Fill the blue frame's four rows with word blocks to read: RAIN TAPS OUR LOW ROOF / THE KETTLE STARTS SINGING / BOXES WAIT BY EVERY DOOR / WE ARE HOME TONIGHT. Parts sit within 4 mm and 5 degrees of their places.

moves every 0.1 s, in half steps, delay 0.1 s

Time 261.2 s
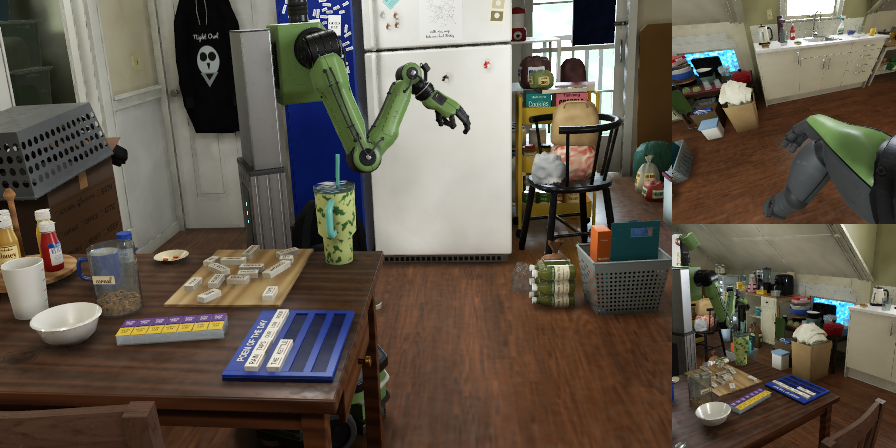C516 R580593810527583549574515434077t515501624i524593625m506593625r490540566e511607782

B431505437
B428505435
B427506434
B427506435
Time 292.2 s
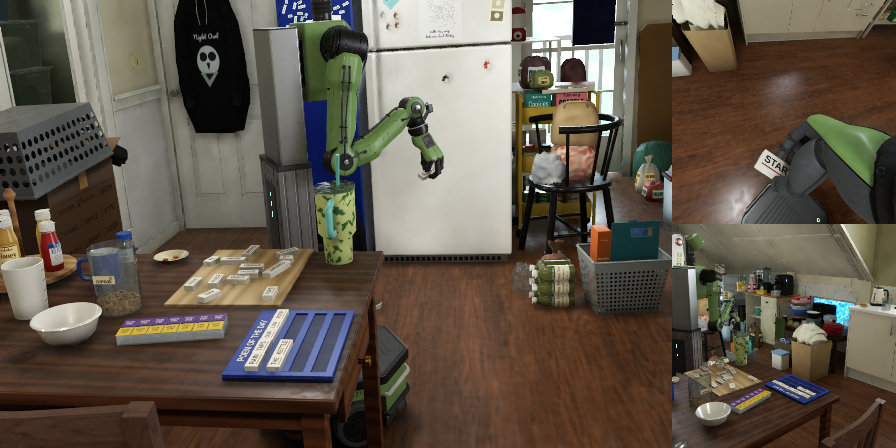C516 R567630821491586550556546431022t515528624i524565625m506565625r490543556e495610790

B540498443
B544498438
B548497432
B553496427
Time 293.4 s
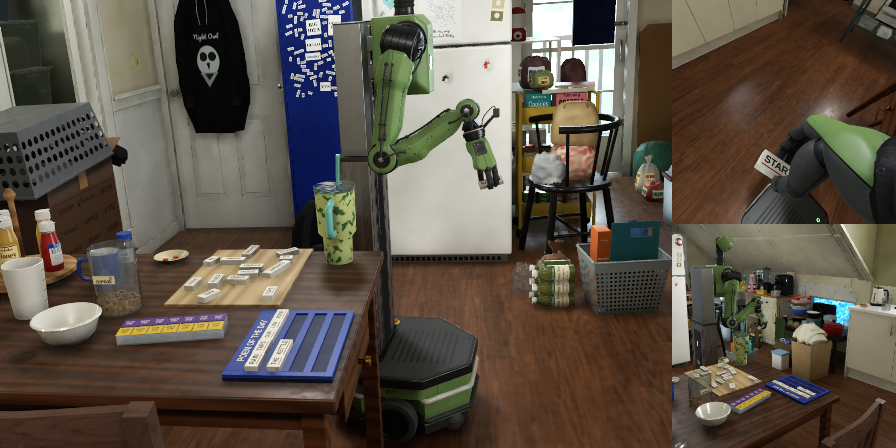C516 R606630773522586546506546411022t515528624i524565625m506565625r490543556e527610789

B569493413
B569493413
B568494415
B567494417
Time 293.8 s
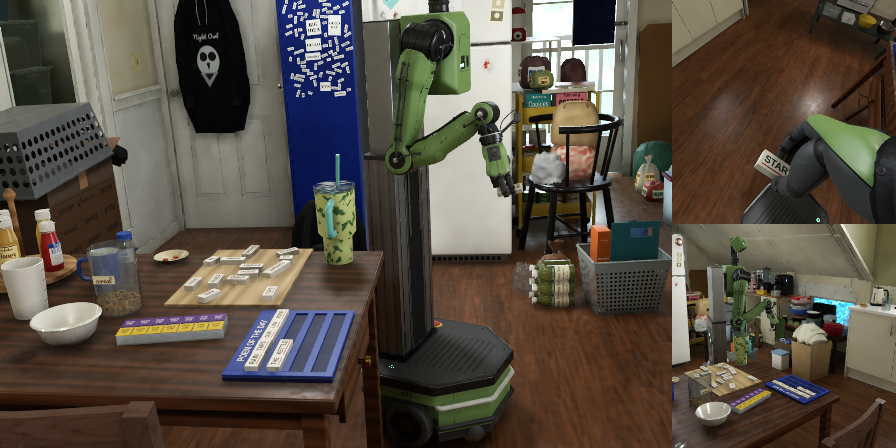C516 R613630743534586538481546413022t515528624i524565625m506565625r490543556e544610780

B565494418
B563494419
B561495424
B558495429
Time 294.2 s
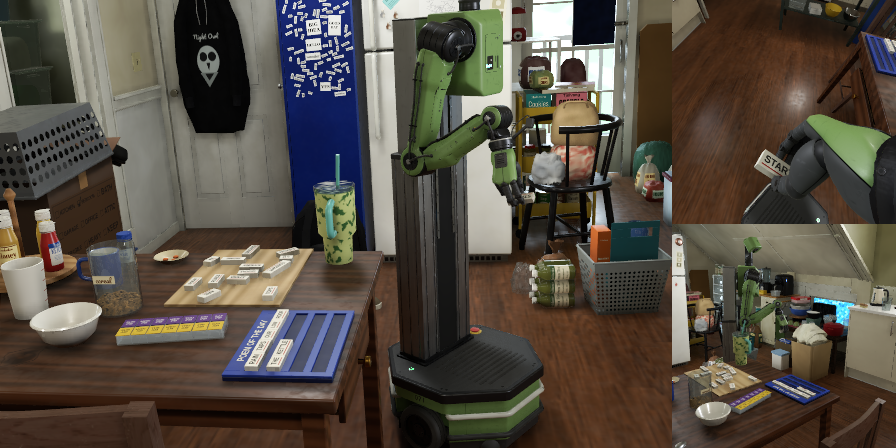C516 R613630718542586529461546420022t515528624i524565625m506565625r490543556e554610770

B554495432
B551496436
R498500500 B547496443
B543497449
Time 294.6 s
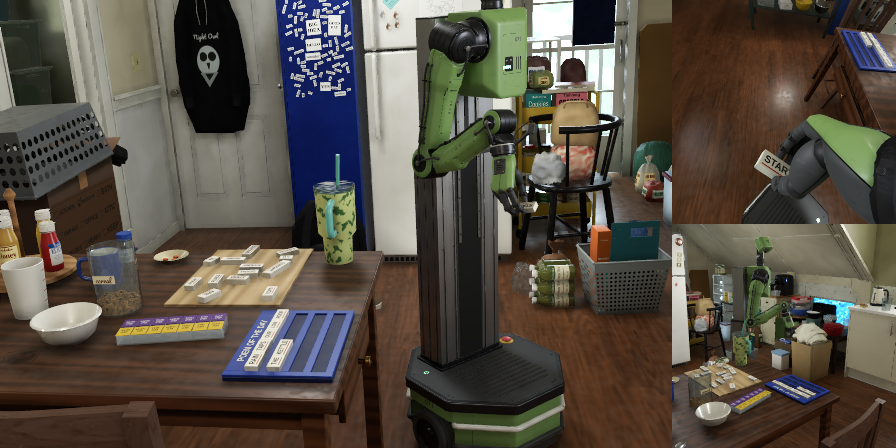C516 R609630700546586521448546428022t515528624i524565625m506565625r490543556e559610763

B537497455
Ri499494498 B533498463
B528498470
B523499478
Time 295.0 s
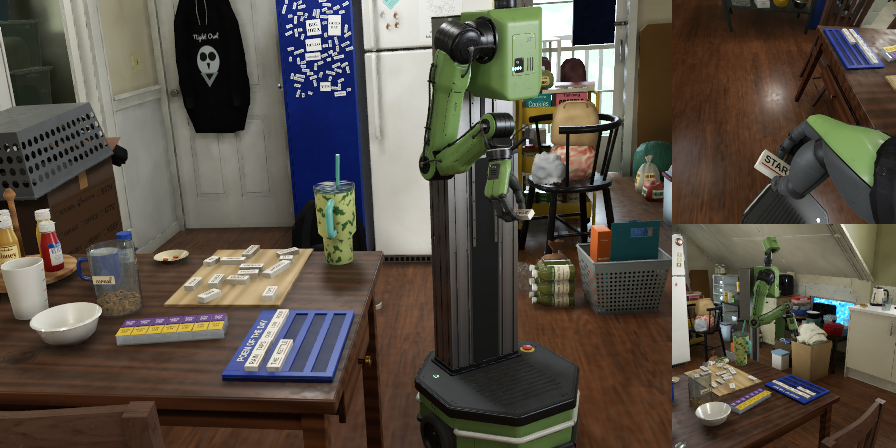C516 R603630686549586514438546437021t515528624i524565625m506564625r490543556e563610755

B518499484
R501498502 B512499488
B507499493
hold
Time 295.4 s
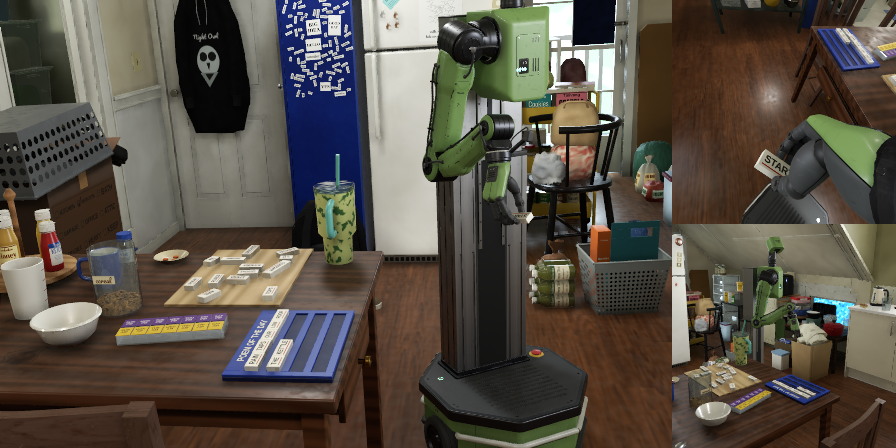C516 R601630680549586512435546440022t515528624i524565625m506564625r490543556e565610751

hold
R500500500
hold
hold
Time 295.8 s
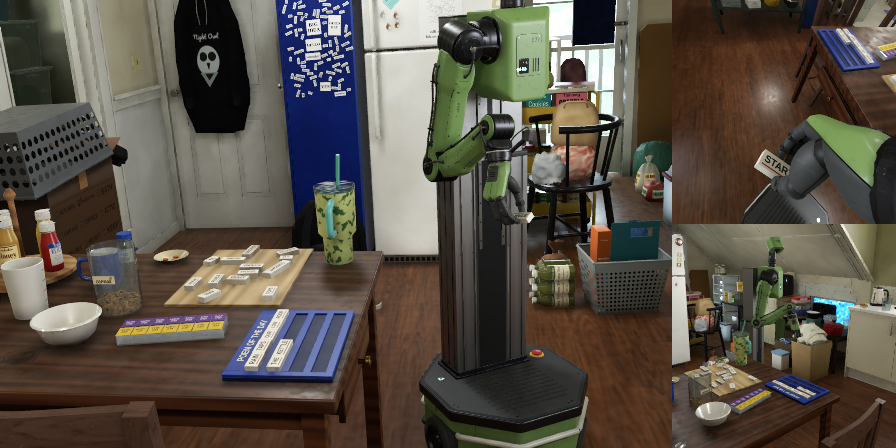C516 R601630680550586512435546440022t515528624i524565625m506564625r490543556e565610750

hold
hold
hold
B500500500
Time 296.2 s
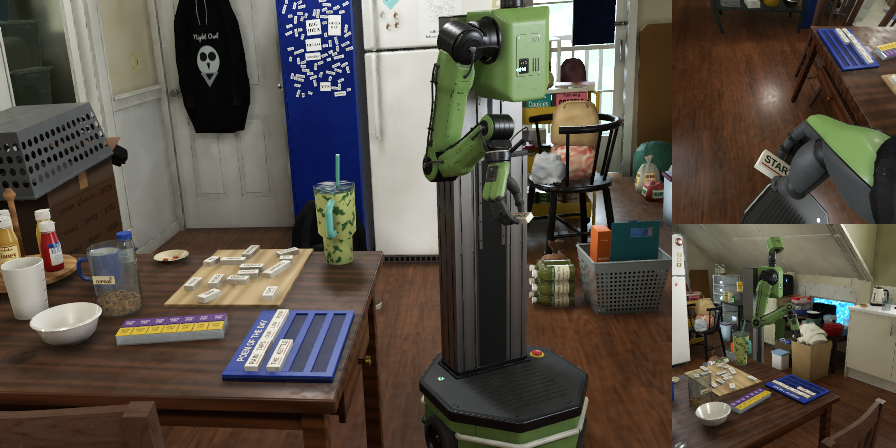C516 R601630680550586512435546440022t515528624i524565625m506564625r490543556e565610750

B504500497
B513500492
B524500486
B534500484
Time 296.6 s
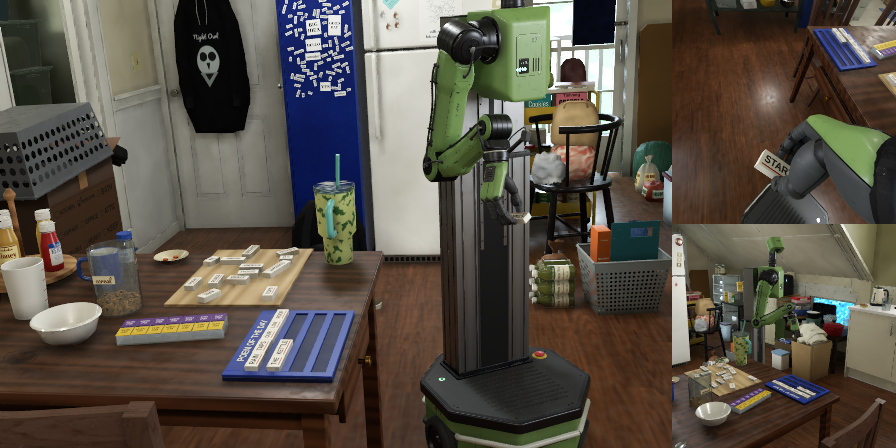C516 R599630679550586510433546442022t515528624i524565625m506564625r490543556e565610749

B543500480
B551500474
B558499467
B564499462
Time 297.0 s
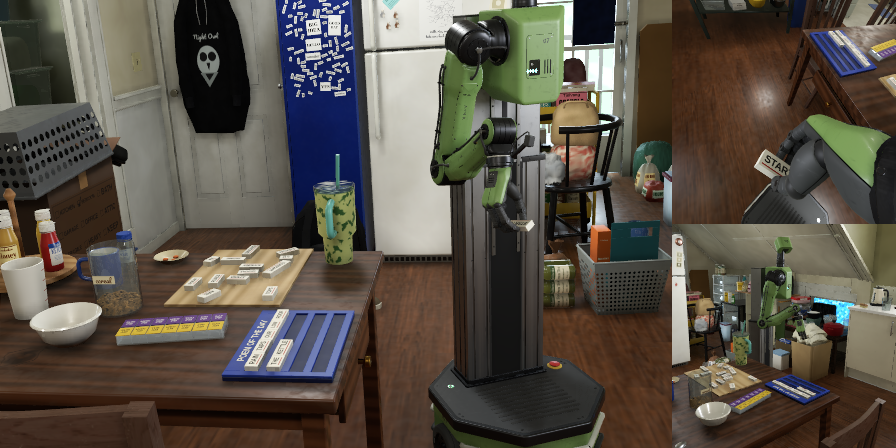C516 R597630662551586506428546447022t515528624i524565625m506564625r490543556e569610737

B569499457
B571499455
B572498451
R498500501 B572498451
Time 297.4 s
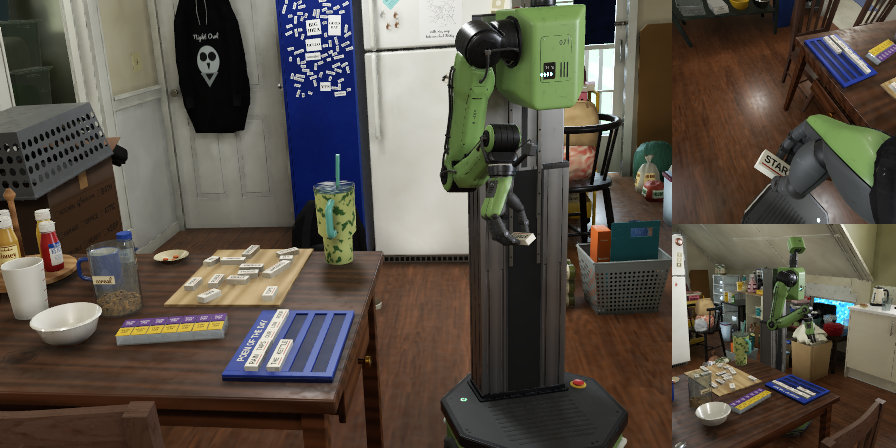C516 R591630637551586500422546457022t515528624i524565625m506564625r490543556e573610716

B570498452
B567498454
B562498456
B556499460
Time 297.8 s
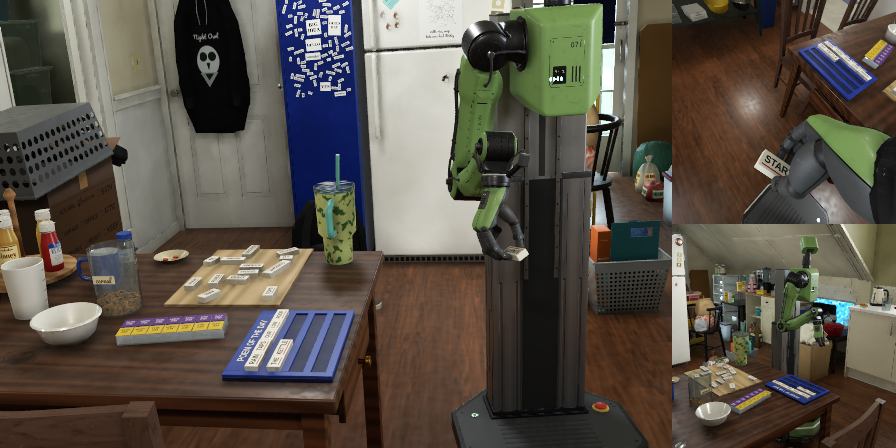C516 R582630614550586493417546468022t515528624i524565625m506564625r490543556e574610695

B548499466
B539499472
B530500478
B520500486
